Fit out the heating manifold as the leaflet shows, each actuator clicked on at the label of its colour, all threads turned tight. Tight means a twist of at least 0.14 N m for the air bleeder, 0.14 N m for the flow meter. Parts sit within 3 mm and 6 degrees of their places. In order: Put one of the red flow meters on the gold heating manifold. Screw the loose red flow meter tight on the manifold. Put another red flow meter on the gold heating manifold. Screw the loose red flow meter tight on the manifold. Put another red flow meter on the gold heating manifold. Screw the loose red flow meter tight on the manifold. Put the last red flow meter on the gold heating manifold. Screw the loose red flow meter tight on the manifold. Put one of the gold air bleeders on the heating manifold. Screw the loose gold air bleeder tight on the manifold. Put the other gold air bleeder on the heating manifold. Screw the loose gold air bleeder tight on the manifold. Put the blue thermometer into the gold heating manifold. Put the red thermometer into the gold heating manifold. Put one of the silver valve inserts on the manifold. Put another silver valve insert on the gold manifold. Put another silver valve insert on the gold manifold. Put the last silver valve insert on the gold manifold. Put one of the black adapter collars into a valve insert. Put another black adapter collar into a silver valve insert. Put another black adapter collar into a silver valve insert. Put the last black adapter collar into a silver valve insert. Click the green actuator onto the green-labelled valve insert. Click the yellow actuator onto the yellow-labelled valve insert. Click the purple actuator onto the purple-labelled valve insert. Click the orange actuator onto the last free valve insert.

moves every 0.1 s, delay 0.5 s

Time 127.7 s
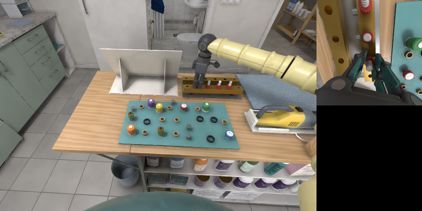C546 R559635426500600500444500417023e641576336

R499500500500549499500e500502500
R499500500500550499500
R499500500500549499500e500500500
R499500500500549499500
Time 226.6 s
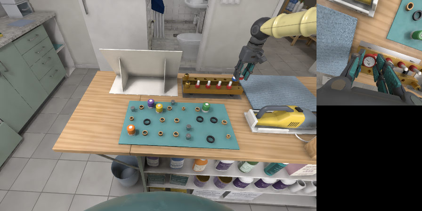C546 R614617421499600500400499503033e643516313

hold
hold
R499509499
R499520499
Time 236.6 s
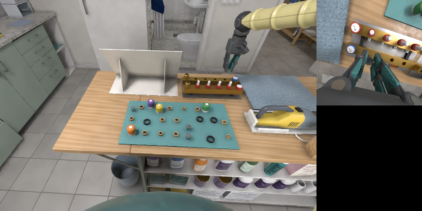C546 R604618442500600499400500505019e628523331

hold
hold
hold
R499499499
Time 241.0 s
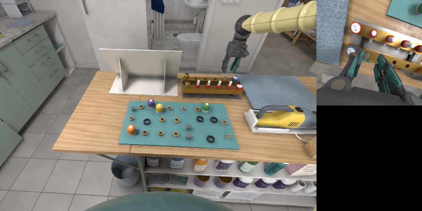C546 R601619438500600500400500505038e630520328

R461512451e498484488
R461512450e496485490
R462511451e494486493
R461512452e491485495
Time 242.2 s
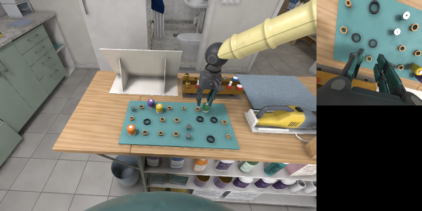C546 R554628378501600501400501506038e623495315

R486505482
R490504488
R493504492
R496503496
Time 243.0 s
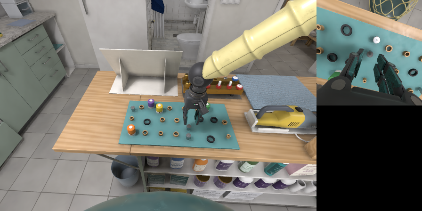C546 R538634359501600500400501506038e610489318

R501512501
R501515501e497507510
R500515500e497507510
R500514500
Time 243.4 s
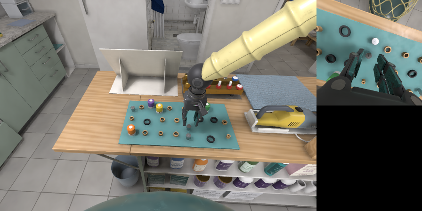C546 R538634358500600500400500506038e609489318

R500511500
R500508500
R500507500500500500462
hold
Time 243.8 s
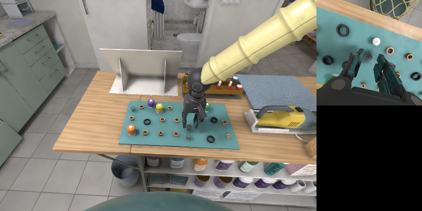C546 R538640359500600500400500506038e608492322

hold
hold
hold
hold
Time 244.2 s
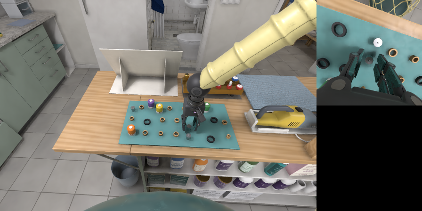C546 R539644359500600500400500506037e605493324

R499489500
R500477500e513492485
R501469501e518491480
R504467505e520492479
R510470518500500500500e522498483
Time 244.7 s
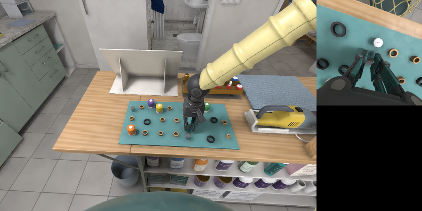C546 R539645359500600500400500506019e605493325

R517474531e524504488
R525480542e523511494
R530484550e520514499
R532488554e517516504
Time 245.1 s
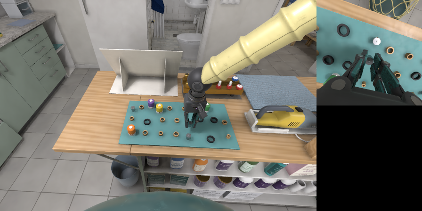C546 R539634359500600500400500506019e612489317

R532491554e512517508
R531492554e508517510
R532493554e505517512
R532493554e502517514
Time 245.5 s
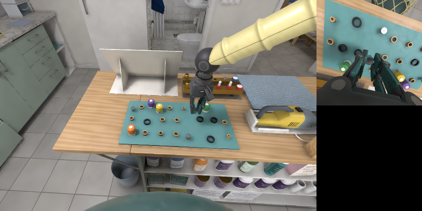C546 R548623374500600500400500506019e622494313

R531493554e499517516
R530494552e496517517
R528496548e495517517
R525498543e494517517
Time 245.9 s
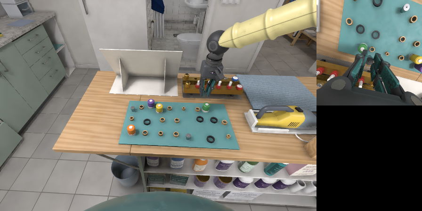C546 R562619398500600499400500506019e627502317

R523499539e493517517
R519502534501499499500e492516516
R516505529e492515516
R512508524e494515514
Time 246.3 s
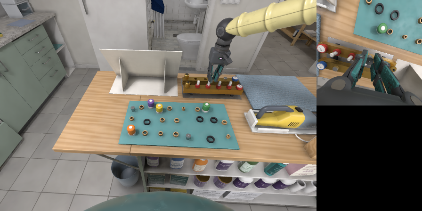C546 R576616421499600499400499506019e627510325

R509510518e495512511
R505511510e496509508
R501509504
R500505501
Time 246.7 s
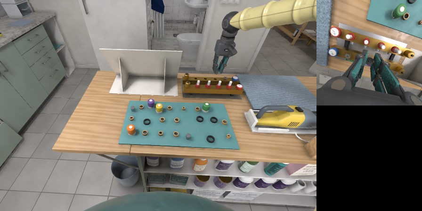C546 R586616437500600499400500505019e624517332

hold
hold
R499508500
R499517500
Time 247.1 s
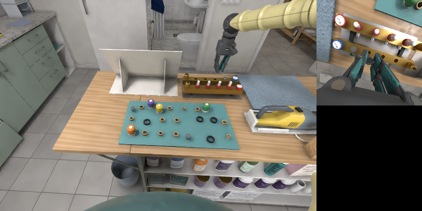C546 R590621444500600499400500505019e622522335

R499520499
R499519499
R500512500
R500507500
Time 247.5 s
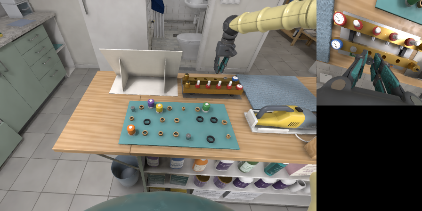C546 R590622444500600500400500505019e622523336

R499504499
R499504499
R500504500
R500504500
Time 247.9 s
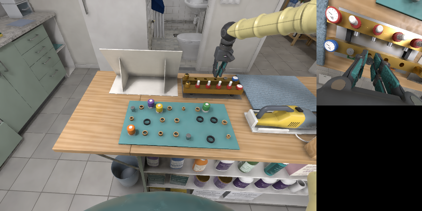C546 R590631444500600500400500505019e621526338

hold
hold
hold
R499503499e503504500
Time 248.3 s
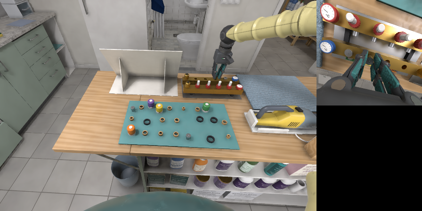C546 R590633444500600500400500505019e621527339

R499507500
R500507500
R500504500500500500511
R499501499
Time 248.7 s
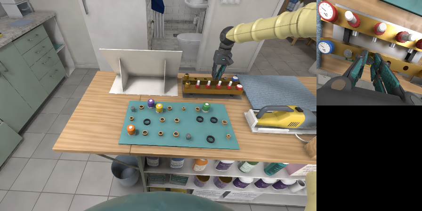C546 R590634444500600500400500505019e621527339

hold
hold
hold
hold
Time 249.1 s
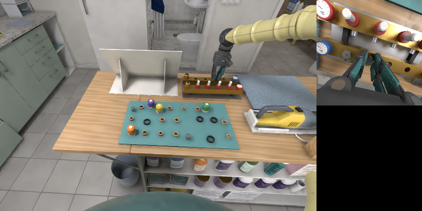C546 R590636444500600500400500505019e622529339

R500488500
R499477499
R498469497
R496468493500500500508e504485490
R489473483e507482485
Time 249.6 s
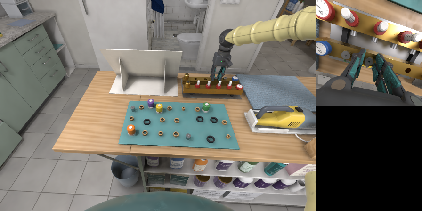C546 R590637444500600500400500505030e622529339

R483482471e508478482
R476490459e509476479
R471495450e509475477
R469500445e507477477
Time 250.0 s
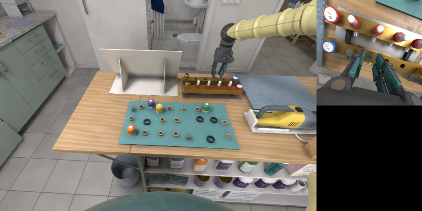C546 R590627443500600500400500505030e623523336

R468504445e505479480
R468506445e503481482
R469506446e500482484
R468507445e498483486
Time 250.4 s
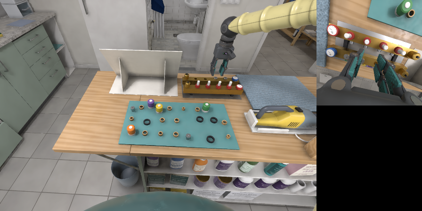C546 R581620429500600501400500505038e626512326

R468506445e495483489
R469507445e492482490
R469507446e489483492
R470507449e487484494
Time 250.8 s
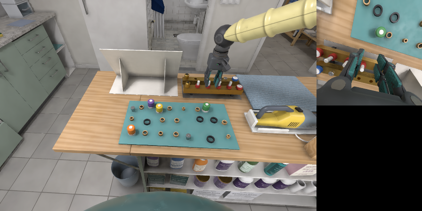C546 R568622405501600501400500505038e627503318

R472506453e485485496
R475507457e484487498
R478507461e484488500
R481508467e485491502
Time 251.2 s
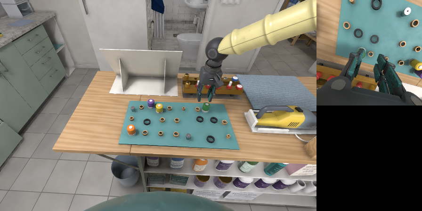C546 R555625381501600501400501505038e623495313

R484508471
R488508476
R492508481
R495508487
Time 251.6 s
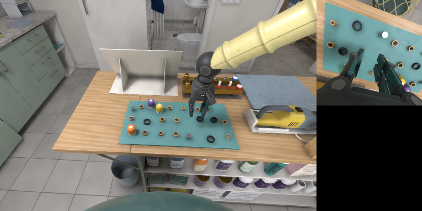C546 R543628361501600501400501505038e616488312

R497508493
R499505497
hold
hold
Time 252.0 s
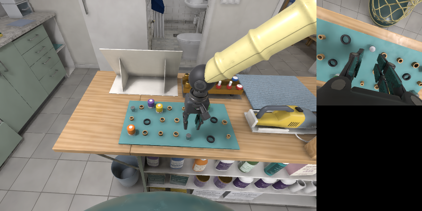C546 R537631349501600500400501505038e608484313

hold
hold
hold
R500500500
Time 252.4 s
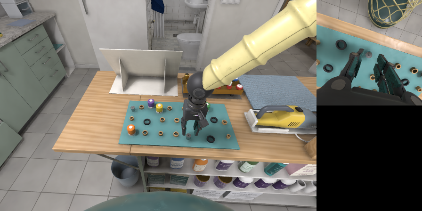C546 R536634346501600500400501505038e606484314

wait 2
R500506500e500504505
R501512499
R501515500
R500515500
R500513500
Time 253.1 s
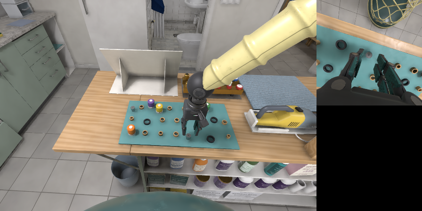C546 R536634346500600500400500505038e606484315

R500511499
R500509500
R500507500500500500462e498504505
Re501503503
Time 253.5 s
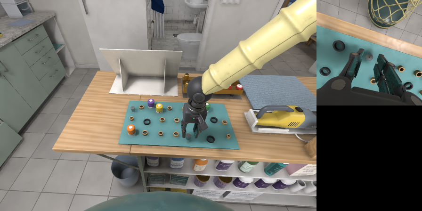C546 R536640346500600500400500505038e603486319

hold
hold
hold
hold
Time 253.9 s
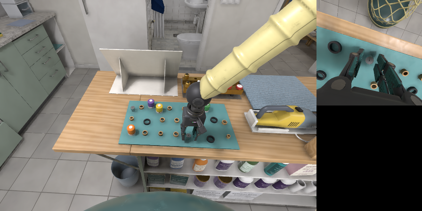C546 R537645346500600500400500505038e600488322

R500489500
R500477501
R502470505e524493479
R506470513e528498480
R513473529e530504484
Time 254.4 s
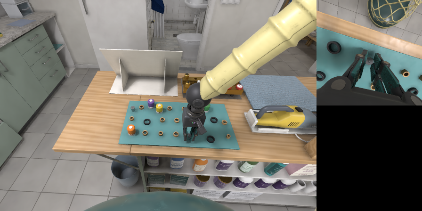C546 R537645346500600500400500505019e601488322

R518476543e530510490
R521480552e526514497
R524485557e519515503
R525489559e514516508
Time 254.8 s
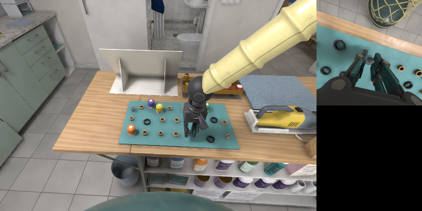C546 R537635348500600500400500505019e610485314

R525491559e509516511
R525492558e506516512
R525492558e503517514
R525492559e500517516
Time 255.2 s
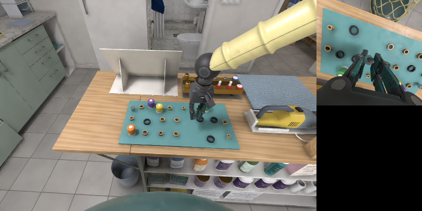C546 R546624367500600499400500505019e621492312

R524492559e496517518
R522493558e493517520
R518494553e491517521
R515496549e489517521
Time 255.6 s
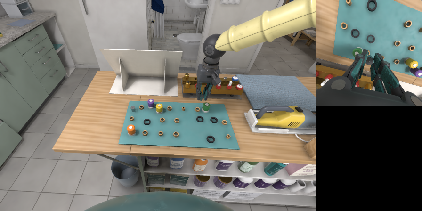C546 R557620393500600499400500505019e625500318

R512498544e487517520
R510501540e487516519
R508504534e488516518
R505508526
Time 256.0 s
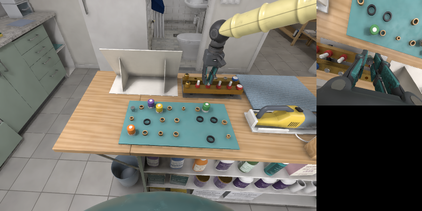C546 R568617418500600499400500505019e622508326

R504511520
R502510512
R500509505
R500505502
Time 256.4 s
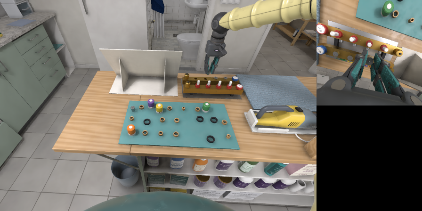C546 R574617437500600499400500505019e617516335

hold
R499500499
R499500499
hold
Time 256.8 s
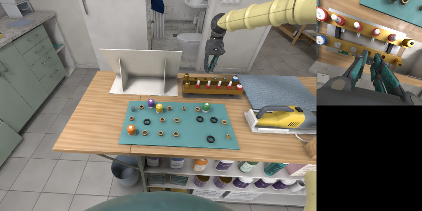C546 R575621445500600499400500505019e614520339

hold
R499508500
R499517500
R500520500
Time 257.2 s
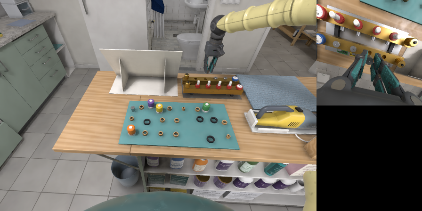C546 R575622445500600500400500505019e614521340

R500518500e502509503
R499512499e503507501
R499507499
R499504499
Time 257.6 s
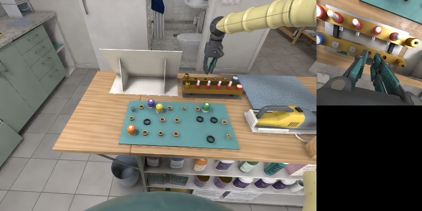C546 R575626445500600500400500505019e614522341

R499504499
R499504500
R500503500
hold
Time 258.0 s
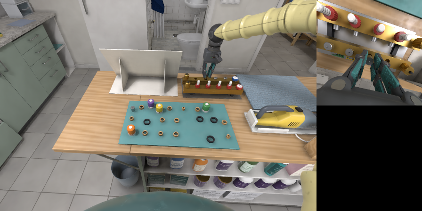C546 R575632445500600500400500505019e614525342

hold
hold
R499500500
hold
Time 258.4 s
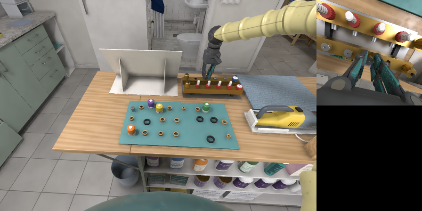C546 R575634445500600500400500505019e614526342

R499503499
R500507499
R500507500
R499504500500500500511
R499502500
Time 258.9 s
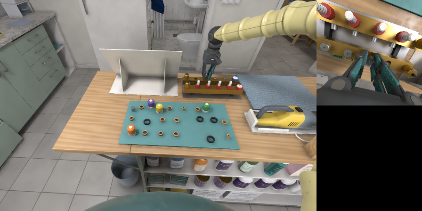C546 R575634445500600500400500505019e614526343

hold
hold
hold
hold
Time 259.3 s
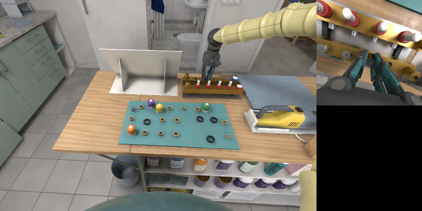C546 R575636445500600500400500505023e614527343

hold
hold
R500499499
hold
R499499499
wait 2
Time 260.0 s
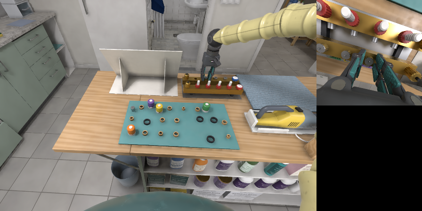C546 R575637445500600500400500505030e614527343

R500489500
R499477500
R498468498e503487492
R495467494500500500508e504485490
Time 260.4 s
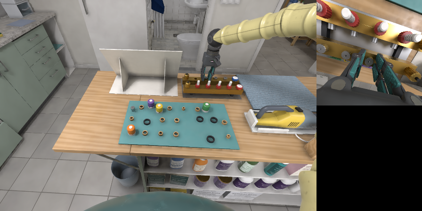C546 R575637445500600500400500505030e614527343

R487474485e503481488
R478481476e501478487
R468489466e499477486
R460494457e497476486
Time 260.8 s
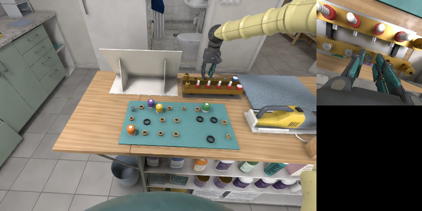C546 R575628445500600500400500505030e614523341

R457499454e494477488
R457502455e491479491
R455505459e485483496
R450506464e478485501
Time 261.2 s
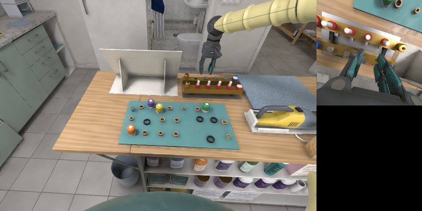C546 R566620435500600500400500505038e615514335

R445506472e470489507
R441506478e464492511
R440506481e461495512
R440506483e460496512
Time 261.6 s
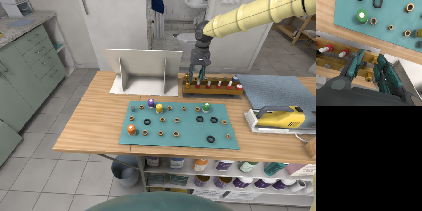C546 R547621415500600501400500505038e610504331

R440506483e458497511
R442506483e458498510
R444506484e460500509
R449506486e462501507
